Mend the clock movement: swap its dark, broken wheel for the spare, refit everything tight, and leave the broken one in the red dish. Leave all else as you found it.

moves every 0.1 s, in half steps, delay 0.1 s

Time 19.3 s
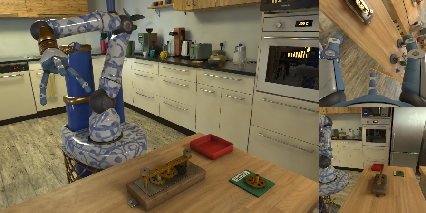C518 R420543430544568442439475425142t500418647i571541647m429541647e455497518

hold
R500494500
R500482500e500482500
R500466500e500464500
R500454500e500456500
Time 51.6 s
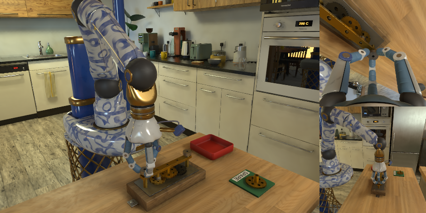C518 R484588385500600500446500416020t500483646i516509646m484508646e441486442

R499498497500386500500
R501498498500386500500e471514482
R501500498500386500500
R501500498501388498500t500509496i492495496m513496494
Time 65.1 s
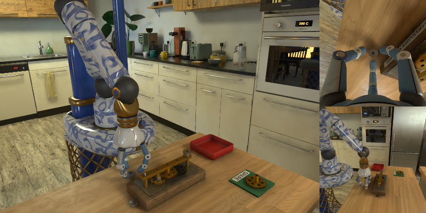C518 R471601408500600500559500419039t500473646i524514647m476514647e427482450

R514442500500564500500
R526434501501580498500
R539440500501590498500e533482537
R548454501500592500500e531490519
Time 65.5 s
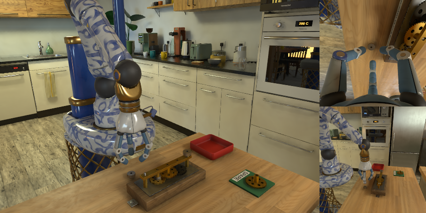C518 R474590408500600500519500402039t500473646i524514647m476514647e433478458

R555470501500592500500e531496504
R559480502500594500500e531502494
R569488501500594500500
R579494501500594500500
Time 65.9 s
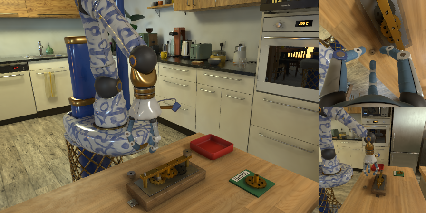C518 R487582408500600500443500418039t500473646i524514647m476514647e441477459

R587496501500592500500
R587498501498592499500
R579500501498590499500
R569504501498584499500
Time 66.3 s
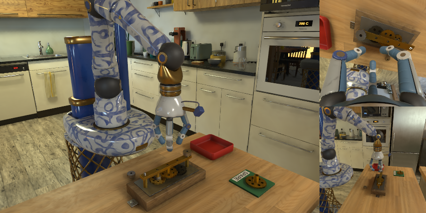C518 R504581408499600500406499466039t500473646i524514647m476514647e449479454

R545520502498562499500e528514480
R521534502498536499500
R506532499501516498500
R500522500
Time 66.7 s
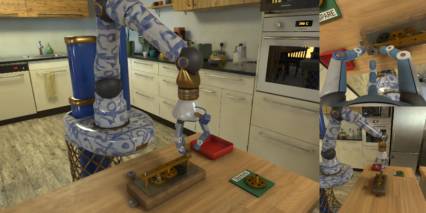C518 R514586409500600500401500514039t500473646i524514647m476514647e457483449

R498510499
hold
R500500500
hold
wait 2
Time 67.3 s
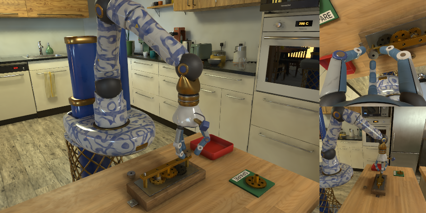C518 R514588409500600500401500515039t500473646i524514647m476514647e457484448

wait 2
R500500500t500505500i495497499m505497499
R500502500498498499500
Ri495497500m505497500
R500500500500498500500t500505500i496497500m504498500
R500500500500496500500i496498500m504498500
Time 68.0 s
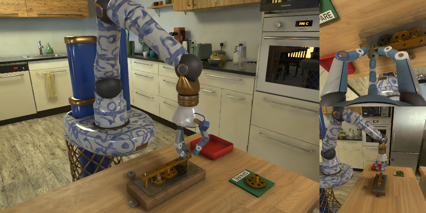C518 R514589409500600500401500514028t500478646i519511647m481511647e457484449

Rt500505500i496497500m504497500
R500498500500498500500t500505500i500499500m504497500
R500500500500490500500t500499500m502499500
R500500500500450500500t500504498i493496497m506497497
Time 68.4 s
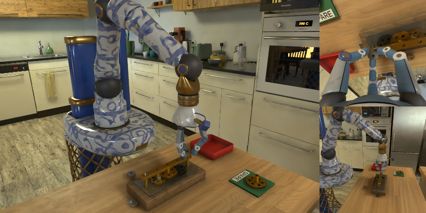C518 R515589409500600500400500509022t500482647i518510647m484509647e457484448

R500500500500406500500t500508496i487493494m511494494
R498500499500386500500t500510496i486492493m512494493e478510475
R500500500500384500500t500509495i487489492m516496492
R500500500500384500500t500507497i490488494m514498494
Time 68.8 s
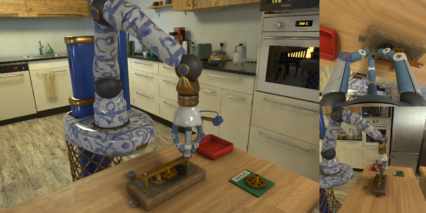C518 R514589409500600500424500436019t500484646i515512646m483506646e453485444

R501498498500384500500t500509496i488488493m516498493e476516471
R501498498500384500500t500510496i486487492m517496492
R501500498500384500500t500511495i485487491m518496491e475522469
R503500499500384500500
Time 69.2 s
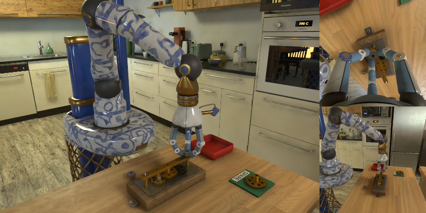C518 R514589409500600500491500400019t500483646i515510647m484506646e449488440

R503500499502384501500
R503500499502384501500e476528464
R503500499501384498500
R502500501501384498500m518497492e476534467
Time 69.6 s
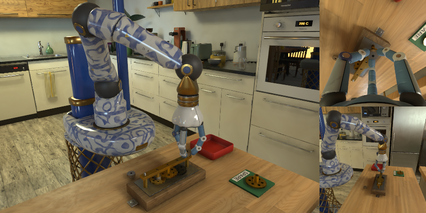C518 R514589408500600500579500438019t500483646i516510647m484506646e442495431

R503500502500384500500
R503500502502384501500e481538468
R502500504502384501500
R502500504500382500500e483538469
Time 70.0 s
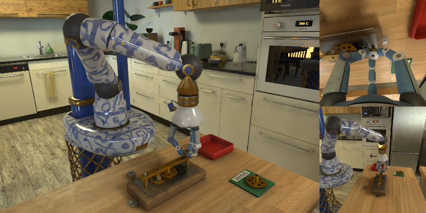C518 R514588408500600500598500522018t500483646i516510647m485507646e438502424

R502500504500382500500
R499500504502384501500e488540472
R499500504502384501500
R499502504500384500500i484488490m517498492
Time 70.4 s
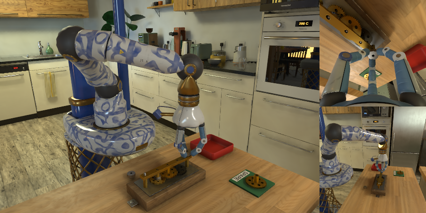C518 R515588408500600500554500584019t500483646i516509647m485507646e436509420

R499502504500384500500e490540479
R498502503502384501500
R498502503502382501500e494540481
R498502503500382500500
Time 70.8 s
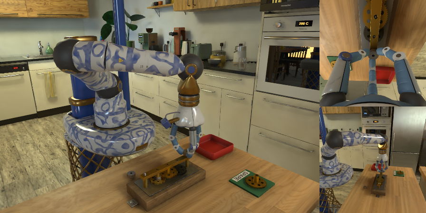C518 R515588408500600500469500595018t500483646i516509647m485507646e434517415

R496502502502390501500e494536484
R497502501502434501500
R497502501500478500500
R497500501500496500500
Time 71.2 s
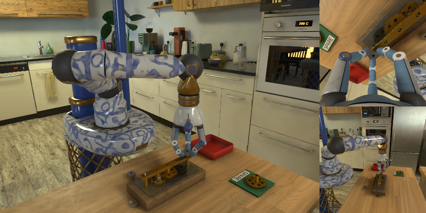C518 R515588409501600500419501558018t500483646i517509647m485508646e433524412

hold
hold
R500500500500500500500
Ri483490490
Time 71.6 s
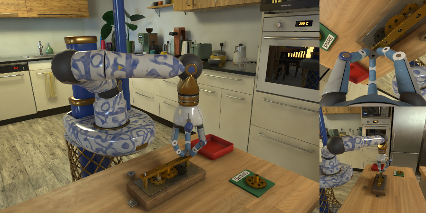C518 R515588409501600500418501557019t500484646i517509647m486508646e433524412

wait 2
R497500501t500509496i485491492m513496494
R496502499501504503500t500504498i494496497m506499498
R496502499501506503500t500499500i501500500m500501500
R497502501500514500500t500499500i501501500m499501500
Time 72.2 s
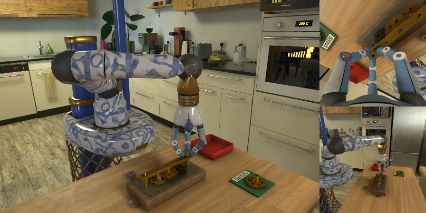C518 R515588409500600500418501558019t500483646i517509647m485508646e433524412

R497502501500552500500t500499500i501501500m499501500
R497502501501596503500t500498500i502501500m499501500e505474511
R498500499501616503500t500497500i503502500m498502500
R500500500500618500500t500498499m497501499e505464518
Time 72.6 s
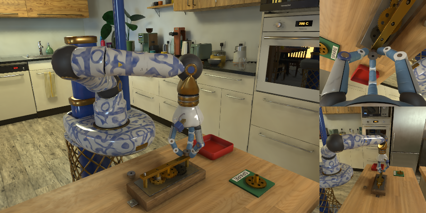C518 R514588409500600500446500584024t500480646i518510647m483510647e433521413

R502500501498616499500m498501499
R500500500500616500500e508464520
R500498500500618500500t500499501
R500498500500616500500i499500500m499501501e511464522
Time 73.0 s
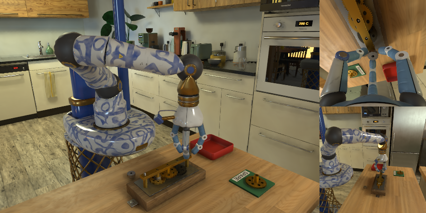C518 R514589409500600500532500595029t500478646i521512647m481511646e435512418

R499498502500616500500t500499501
R500500500500618500500t500499500e515464525
R500500500500616500500
R500500500500616500500e517466528
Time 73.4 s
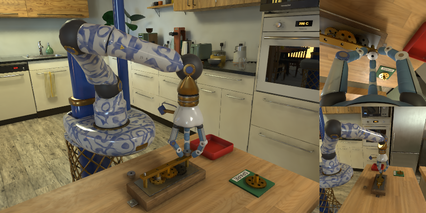C518 R514588409500600500594500534030t500477647i520512647m480512647e437504423

R500498500500616500500
R500498500500616500500e520466531
R500498500500616500500
R500500500500616500500e521472529
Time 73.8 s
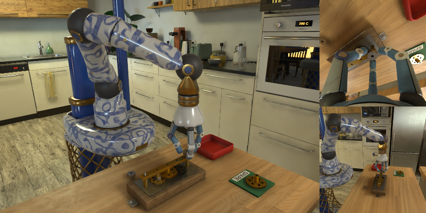C518 R515589409500600500586500449031t500477646i520512647m480512647e442496430

R500498500500616500500
R500498500500616500500
R500498500500616500500e523478530
R500500500499616502500
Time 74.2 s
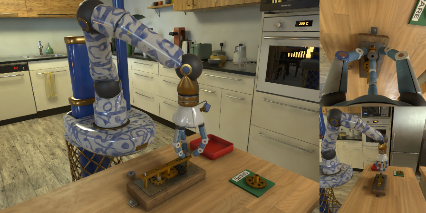C518 R514589409500600501514501401031t500477646i520512647m480512647e447490437

R500500500499616502500e522484527
R502498501498616499500
R500498500498616499500
R500500500500616500500e520488521
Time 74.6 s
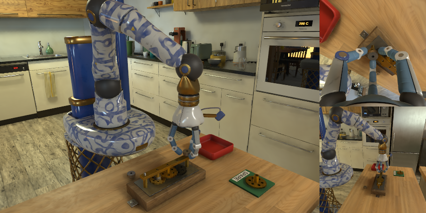C518 R515588409500600500424500435031t500477646i520512647m480512647e454485445

R500500500500616500500
R498498499500608500500
R499498502500568500500
hold
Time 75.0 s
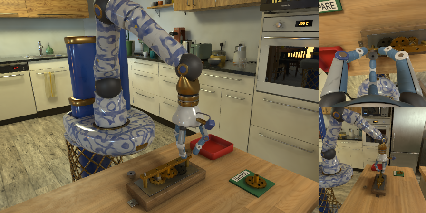C518 R514588409500600500400500505031t500477646i520512647m480512647e457484448

hold
R500500500500500500500
hold
Rt500502500i497498500m502498500
R500500500500498500500t500505500i495497500m504497500
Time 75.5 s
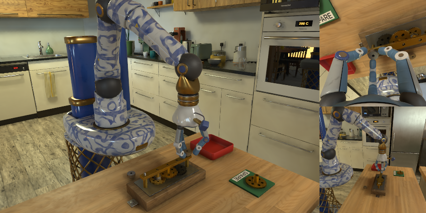C518 R514588409500600500401500515031t500477646i520512647m480512647e457483449

Rm504497500
R500500500500498500500t500505500m505497500
R500500500500496500500t500505500i500499499m505498500
Rt500501499i496498498m502499499
